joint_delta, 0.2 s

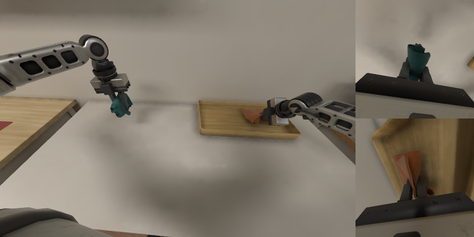R joints 78 47 -92 75 -111 44 118, 640 -290 49, 58 9 -81, -80 -13 -59, 12. L joints 92 66 -87 98 94 -92 -132, 447 332 152, 2 -7 -100, 25 -96 7, 22. Torso joints 373. Base. Camera 120 19 450, 70 17 -69, 23 -97 0

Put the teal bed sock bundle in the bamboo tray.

R500520486532485491523495 L500500500499500499499491 B500500500
